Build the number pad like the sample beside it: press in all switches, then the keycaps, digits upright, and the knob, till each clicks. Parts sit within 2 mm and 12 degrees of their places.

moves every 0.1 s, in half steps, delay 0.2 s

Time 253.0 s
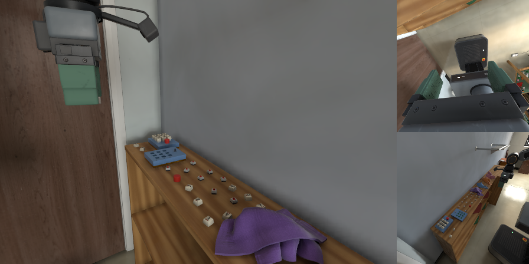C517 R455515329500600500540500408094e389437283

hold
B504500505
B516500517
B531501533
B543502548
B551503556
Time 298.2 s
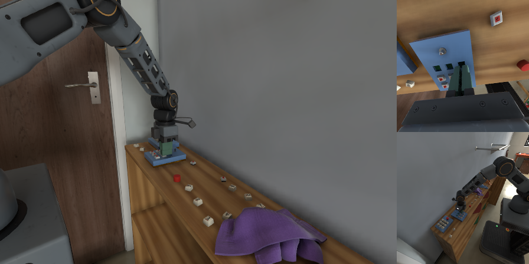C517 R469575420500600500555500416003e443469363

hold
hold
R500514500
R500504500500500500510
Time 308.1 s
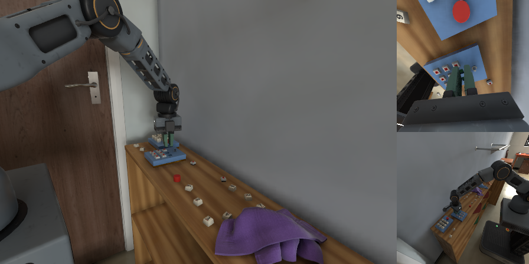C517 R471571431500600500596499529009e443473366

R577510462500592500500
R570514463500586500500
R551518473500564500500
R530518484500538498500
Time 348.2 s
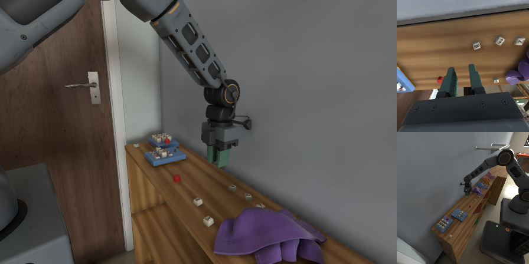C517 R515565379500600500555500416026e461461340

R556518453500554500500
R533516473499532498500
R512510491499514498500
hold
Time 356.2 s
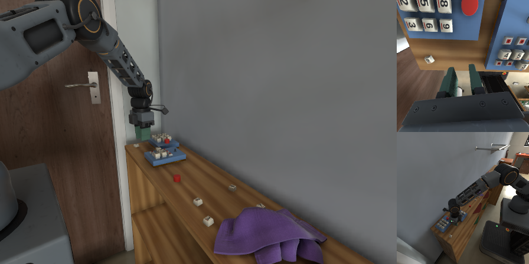C517 R440569445500600499573500432026e429474371

R461522561502486500500
R480520532502492500500
R492510515
hold
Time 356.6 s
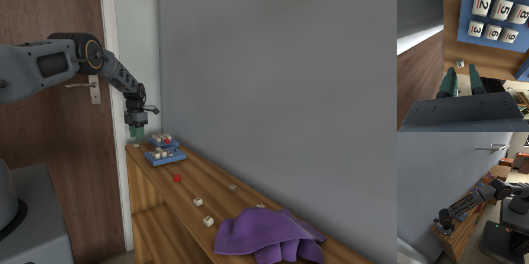C517 R430573460500600500581500441026e424493380

R500500500500500500500
hold
hold
R500510500500502500500
R500520500500506500500
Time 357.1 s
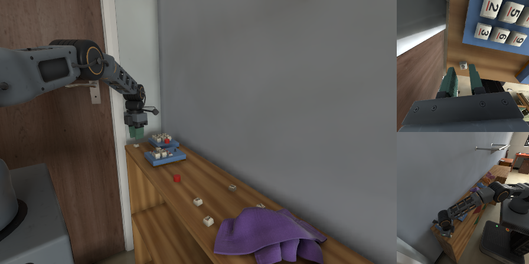C517 R430574461500600500581500442026e423496381

R500530500
R500534500
R500528498
R500520500
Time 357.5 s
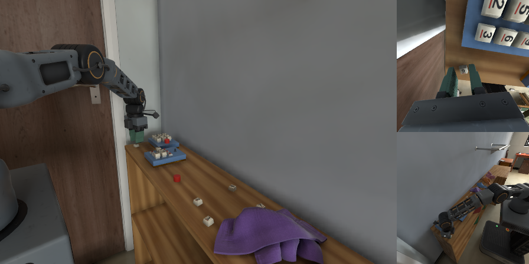C517 R429579461500600500580500440026e423499382

R500512500
R500506500
R500502500
R500500500500500500474
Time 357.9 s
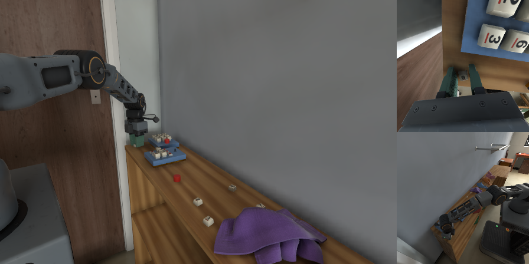C517 R429583461500600500580500440026e423502382

R500500500
hold
hold
hold
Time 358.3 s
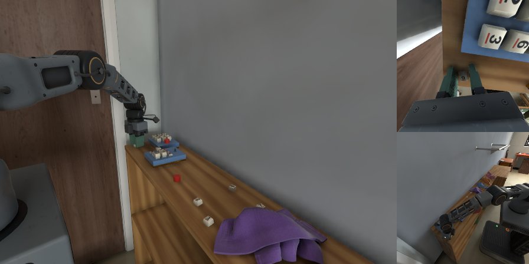C517 R429583461500600500580500440026e423502383

hold
hold
hold
R500486500
R502470499
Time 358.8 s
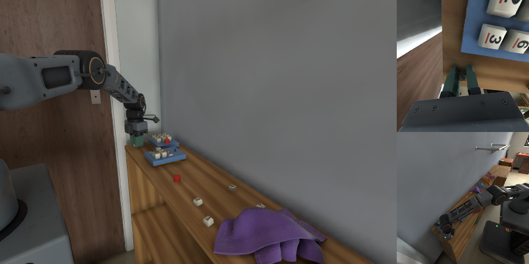C517 R429583461500600500580500440017e423502383

R511460490500502500500
R523458479500506500500
R549456458500510500500
R572460437500516500500
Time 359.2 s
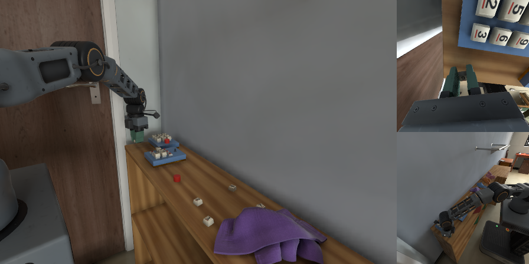C517 R431577460500600500579500439017e424497381

R583470425500520500500
R588482422498520500500
R588490424498520500500
R588496424498520500500
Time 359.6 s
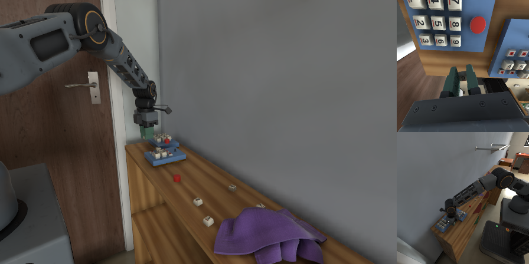C517 R447569446500600501571501429017e430480374

R588502422500520500500
R585506425500518500500
R562510447498514500500
R536514469498508500500
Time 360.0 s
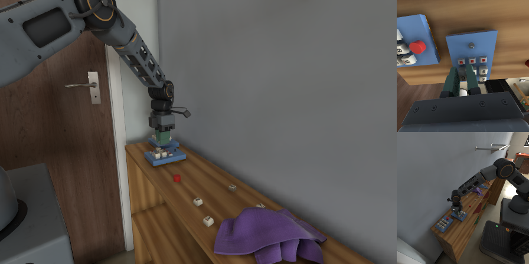C517 R467569429500600501559501419017e440470365

R513510487
R503504497
hold
hold
